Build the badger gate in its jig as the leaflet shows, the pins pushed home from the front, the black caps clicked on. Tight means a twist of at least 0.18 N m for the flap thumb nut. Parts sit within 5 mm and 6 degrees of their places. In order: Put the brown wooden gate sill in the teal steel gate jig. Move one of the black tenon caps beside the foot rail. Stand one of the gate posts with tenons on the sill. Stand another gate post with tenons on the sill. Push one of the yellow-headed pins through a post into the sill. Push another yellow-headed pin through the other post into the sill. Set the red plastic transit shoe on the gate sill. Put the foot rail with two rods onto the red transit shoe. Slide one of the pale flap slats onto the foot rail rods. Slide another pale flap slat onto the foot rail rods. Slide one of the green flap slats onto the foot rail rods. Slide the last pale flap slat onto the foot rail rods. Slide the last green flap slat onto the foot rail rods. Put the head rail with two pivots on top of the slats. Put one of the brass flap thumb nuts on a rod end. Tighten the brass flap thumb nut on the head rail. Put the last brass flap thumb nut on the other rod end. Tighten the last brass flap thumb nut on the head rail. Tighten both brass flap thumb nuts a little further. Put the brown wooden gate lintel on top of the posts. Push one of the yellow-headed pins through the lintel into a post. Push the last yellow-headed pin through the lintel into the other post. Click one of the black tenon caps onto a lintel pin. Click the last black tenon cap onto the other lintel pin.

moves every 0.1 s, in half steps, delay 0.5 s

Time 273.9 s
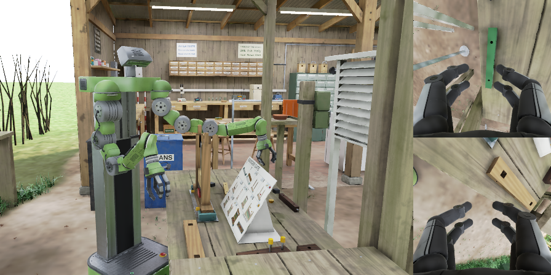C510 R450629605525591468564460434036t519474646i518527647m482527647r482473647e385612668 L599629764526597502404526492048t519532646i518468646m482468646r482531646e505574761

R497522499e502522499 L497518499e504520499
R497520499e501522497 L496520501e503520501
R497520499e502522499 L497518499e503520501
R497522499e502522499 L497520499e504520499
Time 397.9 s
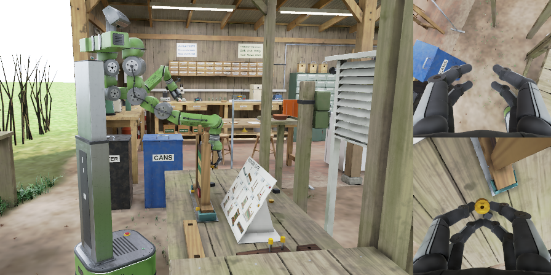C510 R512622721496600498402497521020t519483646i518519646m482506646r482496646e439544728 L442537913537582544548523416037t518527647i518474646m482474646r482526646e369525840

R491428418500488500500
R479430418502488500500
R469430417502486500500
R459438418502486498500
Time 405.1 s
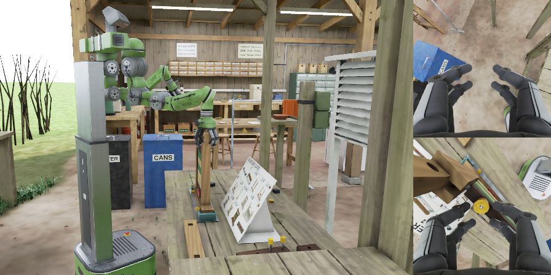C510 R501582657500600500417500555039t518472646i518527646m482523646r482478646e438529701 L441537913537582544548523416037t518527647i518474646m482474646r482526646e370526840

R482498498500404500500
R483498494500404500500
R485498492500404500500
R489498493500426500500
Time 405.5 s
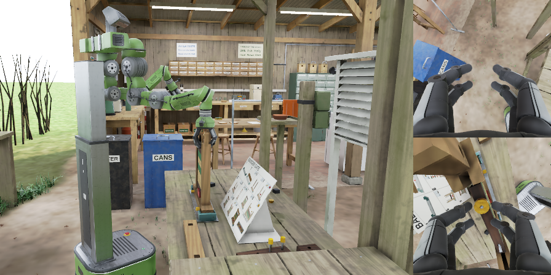C510 R499582657500600500401500511033t518475646i518525646m482524646r482476646e437528702 L442537913537582544548523416037t518527647i518474646m482474646r482526646e370526840

R494498497500464500500
hold
hold
R498496500500502498500t500502500i500498500m500498500r500502500
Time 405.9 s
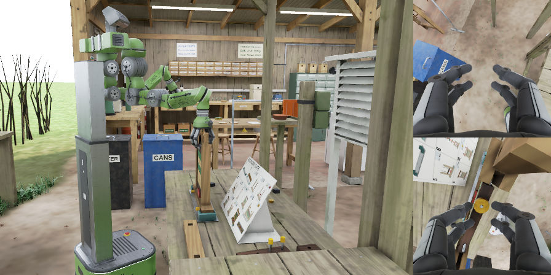C510 R496582657500600500419500441033t518475646i518525646m482524646r482476646e434525703 L441537913537582544548523416037t518527647i518474646m482474646r482526646e370526840

R500496500500504498500t500505500i500495500m500496500r500504500
R498498500500504500500r500504500
R498498500500510500500t500501500i500499500m500499500r500501500
R502498504500540500500t500507498i500490497m500490497r500510497
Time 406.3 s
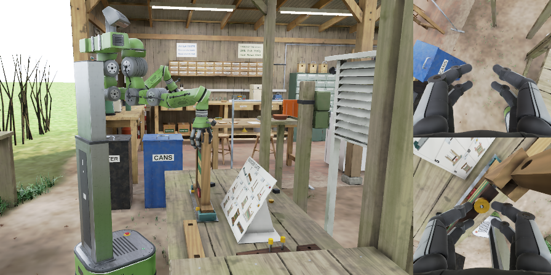C510 R495582656500600500436500423033t518475646i518525646m482524646r482476646e434524703 L442537913537582544548523416037t518527647i518474646m482474646r482526646e370526840

R507498507500574500500t500517493i500475490m500476490r500525490e506504501
R509498509500592500500t500526487i500464480m500465481r500535481
R511498507500596498500t500525488i500466481m500475486r500526485
R510498503500596498500t500520492i500471487m500486494r500514494
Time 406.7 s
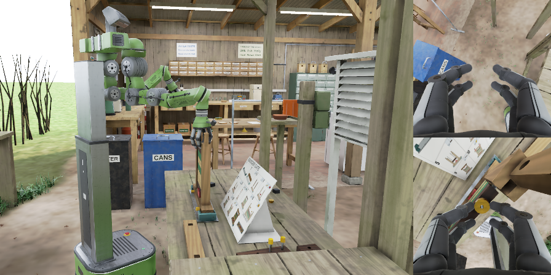C510 R495582656500600500434500425025t518480646i518521646m482521646r482479646e434524703 L441537913537582544548523416037t518527647i518474646m482474646r482526646e370526840

R510496501500596500500t500515494i500478491m500493498r500507497
R512496499500596500500t500512496i500482494m500497500r500503499
R512498497500590498500t500509498i500487496m500500501r500500501
R506498497500556498500t500507498i500490497m500503502r500497502
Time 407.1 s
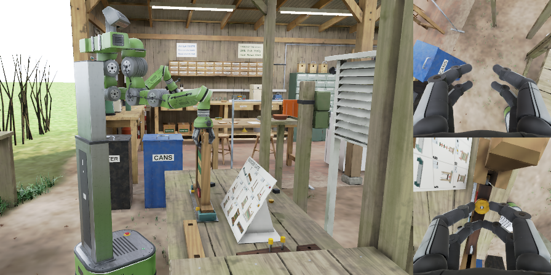C510 R497582657500600499404500471020t518482645i518518645m482505640r482495640e435525703 L442537913537582544548523416037t518527647i518474646m482474646r482526646e370526840

R498498500500520500500t500506499i500492498m500505502r500495502
Rt500505499i500494499m500506502r500494502
Rt500504499i500495499m500506502r500494502
Rt500503499i500496499m500505502r500495502
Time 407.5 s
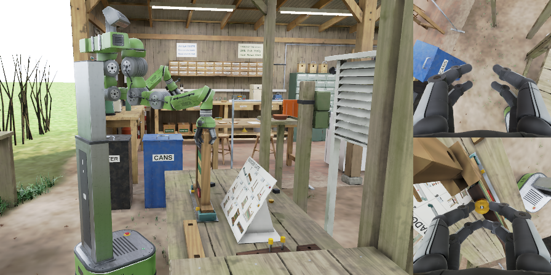C510 R501582657500600499409500541021t518481646i518518646m482507642r482494642e438528702 L442537913537582544548523416037t518527647i518474646m482474646r482526646e370526840

hold
R494500503500478500500t500502499i500498499m500501500r500499500
R488500503500440500500t500501500i500499500m500498499r500502499
R484498504500414500500t500499500i500501500m500499499r500501499
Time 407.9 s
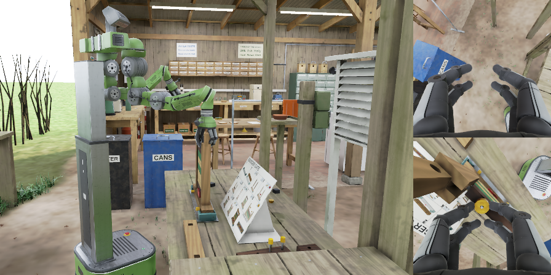C510 R501582657500600499417500556022t518481647i518519647m482512644r482489644e439529701 L441537913537582544548523416037t518527647i518474646m482474646r482526646e370526840

R482498502500406500500t500498500i500502500m500500499r500500499
R482498500500402500500t500498500i500502500m500502500r500498500
R482498498500402500500t500497500i500502500m500503500r500497500
R483498494500404500500t500497500i500503500m500507501r500492501
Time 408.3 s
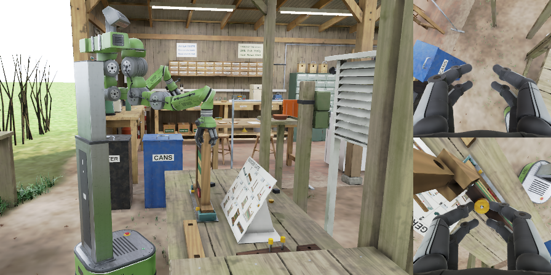C510 R501582657500600499410500545023t518480647i518520647m482515645r482485645e438529701 L442537913537582544548523416037t518527647i518474646m482474646r482526646e370526840

R485498492500404500500m500507502r500492502
R489498493500426500500m500506502e496480498 Le502502500
R494498497500464500500m500504501r500496501
R496498500500490500500
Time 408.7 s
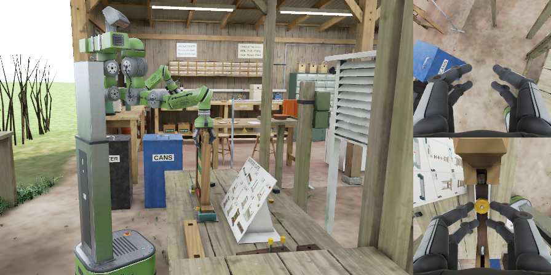C510 R497582657500600499403500475028t518478647i518522647m482515645r482485645e435527703 L441537913537582544548523416037t518527647i518474646m482474646r482526646e370526840

R496498500
Rm500501500
Rt500506500i500494500m500495500r500505500
R498498502500502500500t500508497i500489496m500490497r500510497
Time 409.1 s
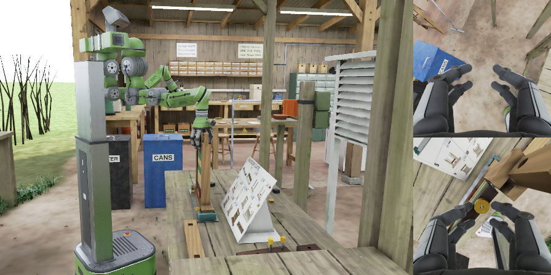C510 R495582656500600500435500424033t518475647i518524647m482522647r482478646e434524703 L442537913537582544548523416037t518527647i518474646m482474646r482526646e370526840

Rt500503500i500498500m500498500r500501500
R496498500500504500500t500504499i500495499m500496499r500504499
R498498502500524500500t500514495i500481493m500485494r500515494
R503498506500558500500t500523489i500467484m500470485r500530485
R509498507500584500500t500524489i500467483m500474486r500526486
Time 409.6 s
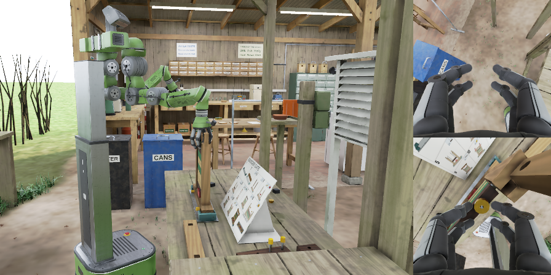C510 R495582656500600500436500423031t518477647i518524647m482523647r482477647e433523703 L442537913537582544548523416037t518527647i518474646m482474646r482526646e370526840

R511496507500594498500t500518493i500474489m500490496r500510496
R511496505500596498500t500512496i500481493m500497500r500503500
R512496503500596500500t500509497i500486495m500501501r500499501
R512496499500596500500t500507498i500490497m500504502r500496502
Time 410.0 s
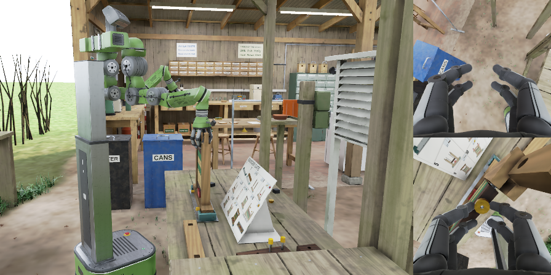C510 R495582656500600500430500429023t518481646i518520646m482514644r482486644e434523703 L442537913537582544548523416037t518527647i518474646m482474646r482526646e370526840

R512496497500598498500t500505498i500493498m500506502r500494502
R508498497500576498500t500504499i500495499m500507503r500493503
R502498498500536500500t500503499i500496499m500507502r500493502
Rt500503499i500497499m500506502r500495502
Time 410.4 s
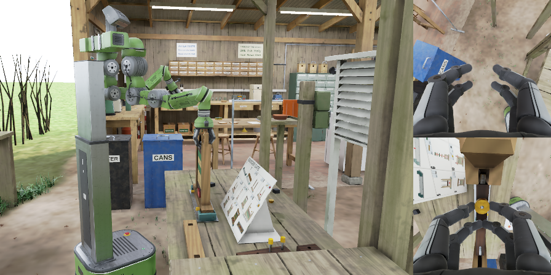C510 R498582657500600500401500488021t518482646i518519646m482506641r482494641e436527703 L442537913537582544548523416037t518527647i518474646m482474646r482526646e370526840

Rt500502499i500497499r500496501
Rt500503499i500495498m500501500r500499500
R492498503500478500500t500502500i500498500
R488498505500440500500t500501500i500500501m500499499r500501499
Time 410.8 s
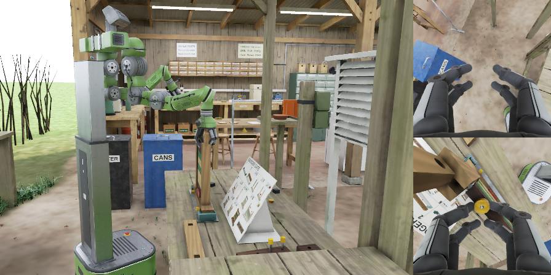C510 R501582657500600500415500553023t518481647i518519646m482512644r482488644e438529701 L442537913537582544548523416037t518527647i518474646m482474646r482526646e370526840

R484498504500414500500t500499500i500501500m500501500r500499500
R480498502500404500500t500498500i500502500
R482498500500402500500t500497499i500503499m500503500r500497500
R484498498500404500500t500497500i500503500m500503500r500497500
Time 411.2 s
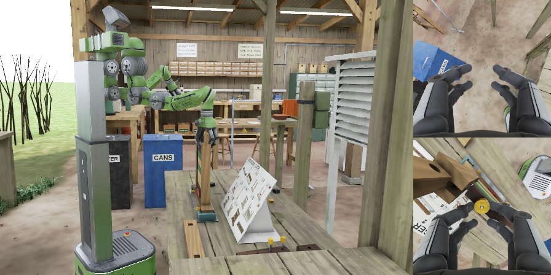C510 R501582657500600500417500556024t518480647i518520646m482517646r482483645e439529701 L441537913537582544548523416037t518527647i518474646m482474646r482526646e370526840

R483498494500404500500t500497500m500504501r500496501
R485498492500404500500m500505501r500496501
R489498493500424500500i500501500r500496501
R492498497500464500500m500503501r500497501
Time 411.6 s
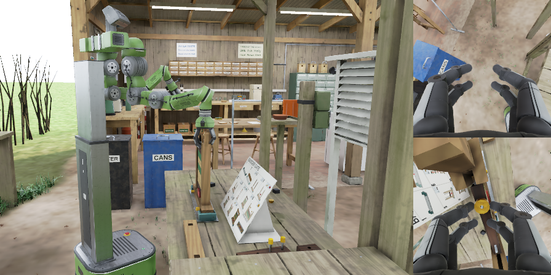C510 R499582657500600500400500502027t518479647i518521647m482517645r482483645e436527702 L442537913537582544548523416037t518527647i518474646m482474646r482526646e370526840

hold
Rr500498501
Rm500501500r500499500
Rt500505500i500494500m500495500r500505500
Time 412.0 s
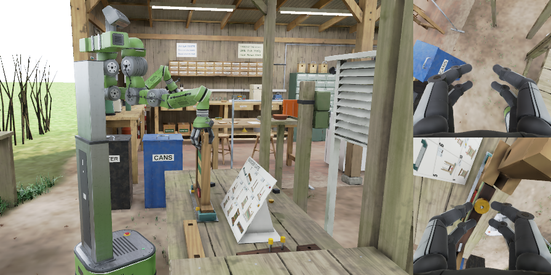C510 R496582656500600500424500435032t518476647i518524647m482521646r482479646e434525703 L441537913537582544548523416037t518527647i518474646m482474646r482526646e370526840

R500498500r500505500
Rt500502500i500498500m500499500r500501500
R498498502500502500500t500508497i500488496m500488496r500512496
R500498504500524500500t500518492i500474488m500475489r500525489
R505498506500560498500t500525488i500465481m500467482r500533482e504502502 Le502502500
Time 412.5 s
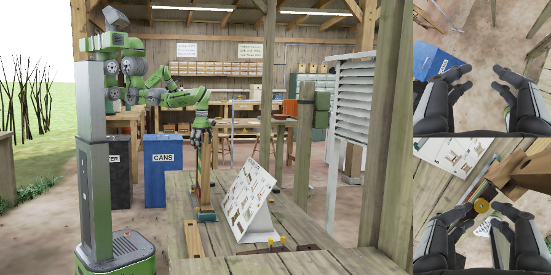C510 R495582656500600500436500424033t518475647i518525647m482524647r482476647e434524703 L442537913537582544548523416037t518527647i518474646m482474646r482526646e370526840

R507498507500584498500t500522490i500468484m500480489r500520489
R509496507500592500500t500518493i500473488m500488495r500512495
R511496507500596500500t500515495i500477491m500492497r500508497
R512496503500598498500t501512496i500480493m500495499r500505499
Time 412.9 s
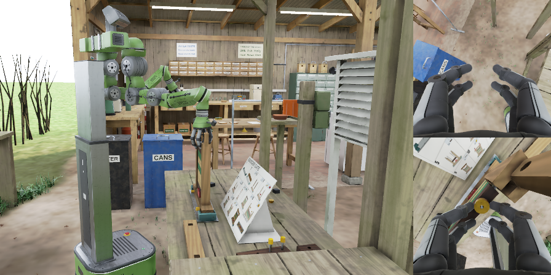C510 R495582656500600500435500424025t518479646i518520647m482518646r482482646e434524702 L442537913537582544548523416037t518527647i518474646m482474646r482526646e370526840

R512498501500596498500t501509497i500484495m500498500r500502500
R512498497500596500500t500507498i500488496m500502501r500498501
R508498497500576500500t500505499i500491498m500504502r500496502
R502498498500536500500t500504499i500493498m500506502r500495502
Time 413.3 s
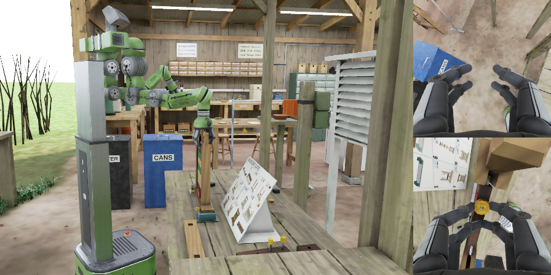C510 R497582657500600500405500470021t518482645i518518646m482505641r482495641e435525703 L442537913537582544548523416037t518527647i518474646m482474646r482526646e370526840

Rt500503499i500495498m500506502r500494502
Ri500495498m500505501r500495501
R496498500500500498500t500502499i500496499m500504501r500496501
Ri500497499m500503501r500497501
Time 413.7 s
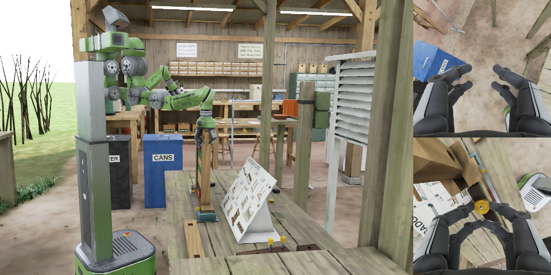C510 R501582657500600500409500542022t518481646i518519646m482507643r482493643e438528701 L441537913537582544548523416037t518527647i518474646m482474646r482526646e370526840

Ri500496499
R494498503500478500500t500501500i500498500m500499500r500501500
R488498503500440500500t500501500i500499500
R484498504500412500500t500499500i500501500m500500499r500500499
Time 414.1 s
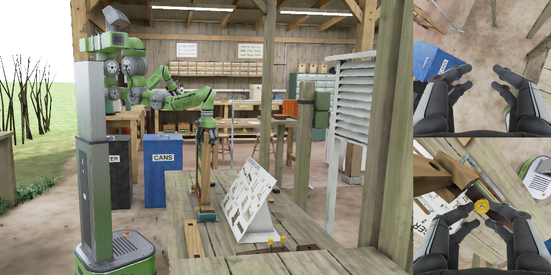C510 R501582657500600500417500555023t518481646i518519646m482513645r482487645e439529701 L442537913537582544548523416037t518527647i518474646m482474646r482526646e370526840

R482498502500404500500t500498500i500501500m500502500r500498500
R482498500500402500500t500497500i500502500m500503500r500497500
R484498498500404500500t500497500i500502499m500504500r500496500
R485500495500404500500t500498500i500503500m500505501r500494501
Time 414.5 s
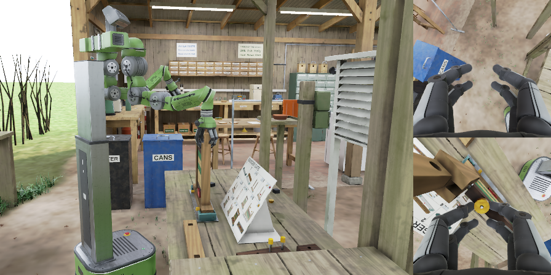C510 R501582657500600500413500550024t518480646i518520647m482516645r482485645e438529701 L442537913537582544548523416037t518527647i518474646m482474646r482526646e370526840

R485498492500404500500i500502500m500506501r500494501
R487498493500426500500m500505501r500495501
R492498497500464500500
Rr500498501
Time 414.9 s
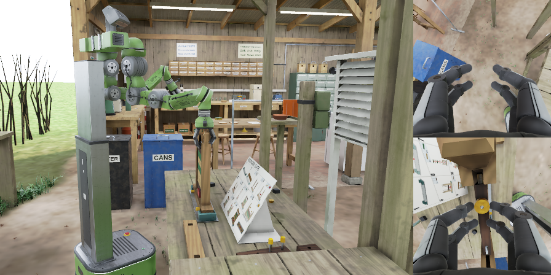C510 R498582657500600500401500483028t518478647i518522647m482516645r482484645e436527702 L441537913537582544548523416037t518527647i518474646m482474646r482526646e370526840

Rm500501501
hold
Rt500505500i500495500m500496500r500505500
Rt500504499i500494498m500494498r500506498
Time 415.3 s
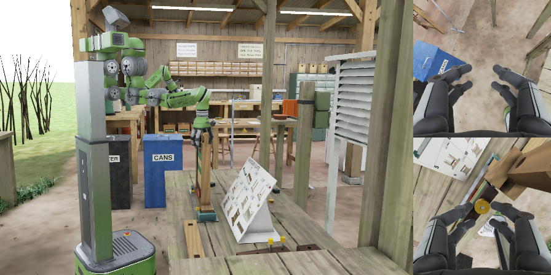C510 R496582656500600500433500426032t518476647i518524647m482522646r482478646e434524702 L442537913537582544548523416037t518527647i518474646m482474646r482526646e370526840

R498498500500502500500t500513495i500481493m500481493r500519493
R498498500500504500500t500502500i500497500m500498500r500503500
R500498504498524500500t500511497i500484495m500488496r500513496
R503496508498558500500t500521491i500470486m500479489r500521489
R507498509500584500500t500524489i500466483m500474486r500526486e506506501
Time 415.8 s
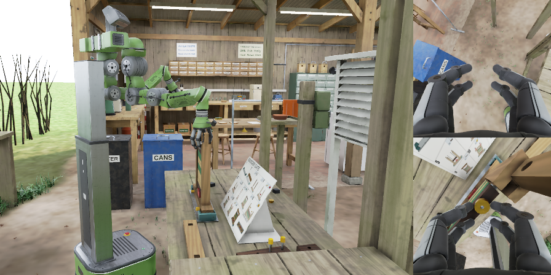C510 R495582656500600500436500423027t518479647i518522647m482522647r482478647e434524702 L442537913537582544548523416037t518527647i518474646m482474646r482526646e370526840

R511498507500594498500t500517493i500475489m500489495r500511495
R511498505500596498500t500512496i500482493m500497499r500503499
R512496503500596500500t500508497i500487495m500501501r500499501
R512498499500596500500t500506498i500491497m500504502r500496502 Le498492498
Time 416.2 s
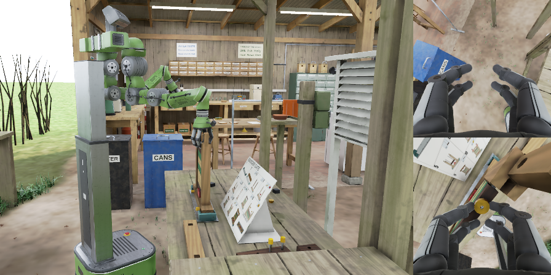C510 R496582656500600499426499433022t518481646i518519646m482509643r482492643e434524702 L441537913537582544548523416037t518527647i518474646m482474646r482526646e370526840

R512498497500598498500t500504498i500494498m500506502r500494502
R508498497500576498500t500503499i500495498m500507502r500493502
R502498498500536500500t500502499i500497499m500507502r500493502
Rt500504499i500494498m500502501r500498501
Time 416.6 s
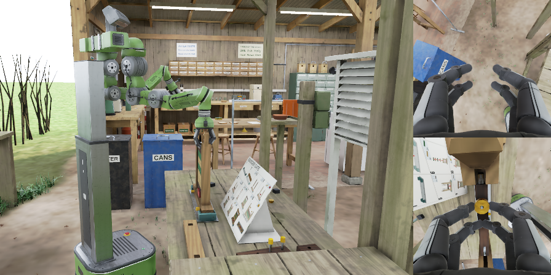C510 R499582657500600500400500497021t518481646i518518646m482506641r482494642e436527703 L442537913537582544548523416037t518527647i518474646m482474646r482526646e370526840

Rt501508497i500488496m500494498r500506498
Rt501514495i500480492m500485494r500515494
R494498503500478500500t500507498i500490497m500494498r500506498
R488498503500440500500t499499500i500501500m500507502r500493502
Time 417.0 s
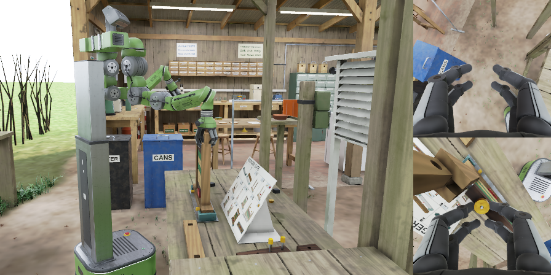C510 R501582657500600500416500555023t518480646i518519646m482513644r482488644e438529701 L442537913537582544548523416037t518527647i518474646m482474646r482526646e370525840

R482496504500412500500t499498500i500502500m500509503r500491503
R480498502500404500500t500497500i500502500m500508502r500492502
R482498500500404500500t500497500i500503500m500506501r500494501
R484498498500404500500t500497500
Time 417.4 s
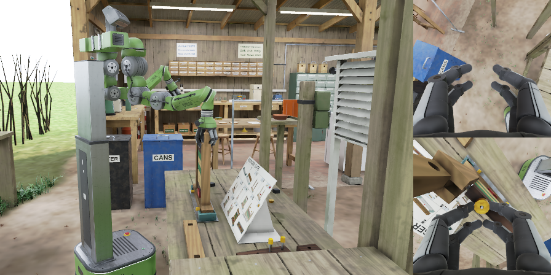C510 R501582657500600500416500554021t519481646i518518646m482507642r482494642e439529701 L442537913537582544548523416037t518527647i518474646m482474646r482526646e370525840

R485498495500402500500i500502500m500504500r500496500
R485498492500402500500m500505501r500495501
R487498493500426500500r500494501
R492498497500464500500i500501500m500504501
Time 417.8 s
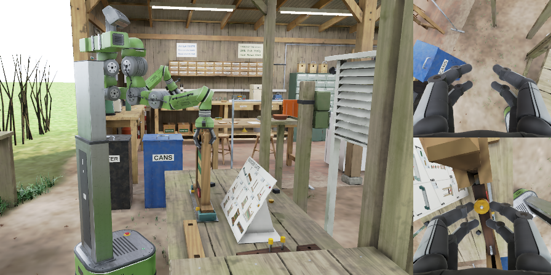C510 R498582657500600500400500493027t518478646i518521646m482515644r482485645e436527702 L441537913537582544548523416037t518527647i518474646m482474646r482526646e370525840

Rm500503501r500497501
hold
hold
R498498500502502500500t500504500i500496500m500496500r500504500
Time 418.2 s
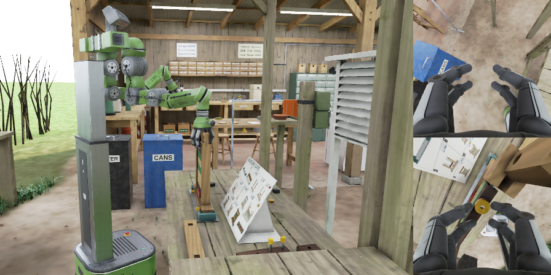C510 R496582656500600499430500429032t518476646i518523646m482521645r482480645e434525703 L442537913537582544548523416037t518527647i518474646m482474646r482526646e370525840

R498498500502504500500
R498498500500504500500i500496500m500496500r500504500
R498498502500510500500t500502500i500496499m500496499r500505499
R500498504500540500500t500512495i500481493m500482493r500518493e502500502 Le502502500
R505498508500574500500t500519492i500472488m500474488r500527488
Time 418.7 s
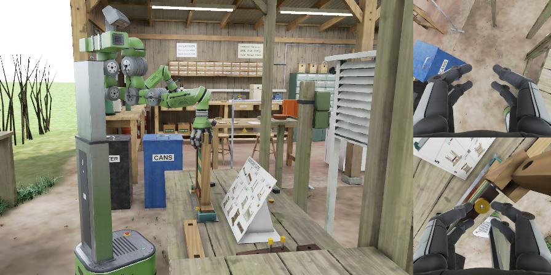C510 R495582656500600499436500423032t518476646i518524646m482524646r482476646e434524703 L442537913537582544548523416037t518527647i518474646m482474646r482526646e370525840

R509498509500590498500t500515494i500478491m500483492r500517492
R511498507500594498500t501515494i500478490m500491496r500509496
R512498503500596500500i500479491m500492497
R512498501500598500500t500514494r500508496
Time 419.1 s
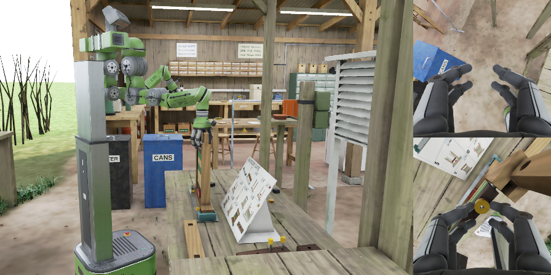C510 R496582656500600500433500426026t518479646i518521646m482519646r482481646e434524702 L442537913537582544548523416037t518527647i518474646m482474646r482526646e370525840

R512496499500598500500r500507497
R510496497500590500500t500512496i500482493m500495498r500505498
R506498497500556498500t500511496i500484494m500496499r500503499
Rt501510496i500486494m500498499r500502499
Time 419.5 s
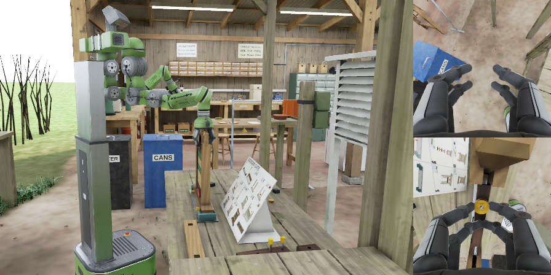C510 R498582657500600500402500479021t518481645i518518645m482506641r482495641e435526703 L442537913537582544548523416037t518527647i518474646m482474646r482526646e370525840

R496496500500502500500t500509497i500487496m500499500r500501500
Rt500508497i500489496m500501500r500500499
Rr500499500
R496498500500494500500t500506498i500492497
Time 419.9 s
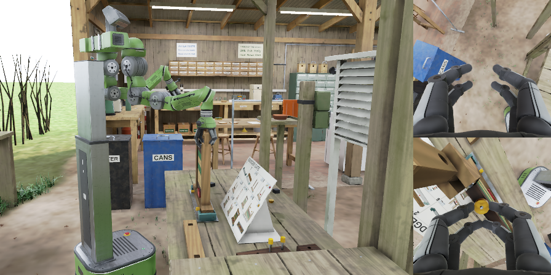C510 R501582657500600500413500549021t518481645i518518645m482506641r482494641e438529701 L442537913537582544548523416037t518527647i518474646m482474646r482526646e370525840

R492498503500460500500t500502499i500497499
R486498503500424500500t500499500i500501500
R482498504500408500500t500499500m500501500r500499500
R482498502500402500500t500498500i500501500m500502500r500498500
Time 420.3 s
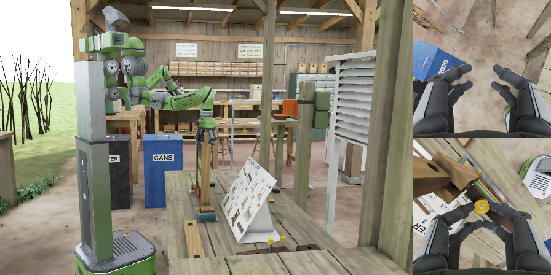C510 R501582657500600500417500556022t518481646i518518646m482507642r482493642e439529701 L441537913537582544548523416037t518527647i518474646m482474646r482526646e370525840

R482498500500402498500t500498500i500502500m500503501r500497501
R483498496500404498500t500497500i500503500m500503501r500497501
R483500492500404500500t500498500i500502500m500508502r500492502
R485498492500410500500m500511503r500489503
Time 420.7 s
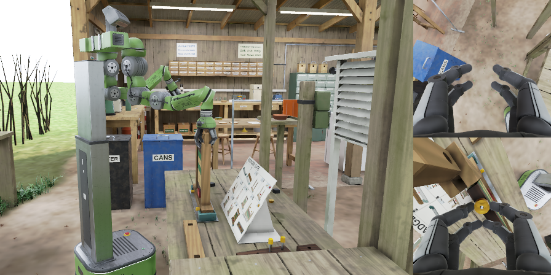C510 R500582657500600500404500530024t518480646i518520646m482508642r482492642e438528701 L442537913537582544548523416037t518527647i518474646m482474646r482526646e370525840

R489498495500442500500t500500501i500501501m500511503r500489503
Rr500492502
R498498500m500504501
Rt500499500m500503501
